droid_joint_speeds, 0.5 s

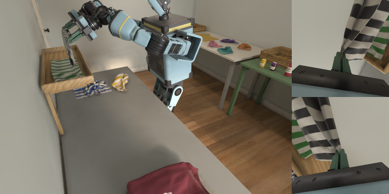R joints 120 20 -89 75 56 -70 -30, 671 -100 1359, 88 0 -48, 48 1 88, 3. L joints 115 32 -80 81 54 -71 -38, 669 192 1362, 88 0 -48, -48 -1 -88, 3. Torso joints 515. Base. Camera 715 1145 1611, -36 -75 -56, -90 44 0

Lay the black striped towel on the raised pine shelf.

[-0.19, -0.38, -0.07, -0.93, -0.10, 0.57, -0.29, 0.99, -0.13, -0.37, -0.06, -0.85, -0.11, 0.56, -0.25, 1.00, 0.000, 0.000, 0.000, 0.000]
